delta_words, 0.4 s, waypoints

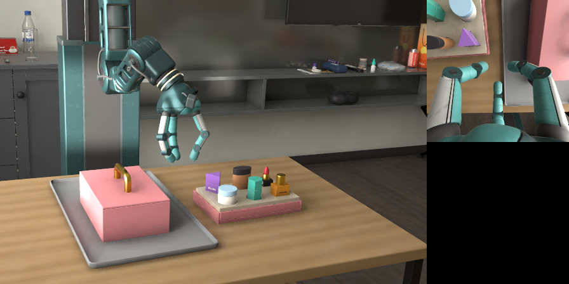R -55 409 1237, 9 97 -22, -98 12 14, 42, tips 0 -29 153, 25 15 152, -25 15 153. Base. Camera 514, 1 29 96, 100 -5 0

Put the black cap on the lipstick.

R left 122 down 22 away 19 tipnear 9 ccw 8 tipright 5 open 1t500500500i500500500m500500500 B500500500
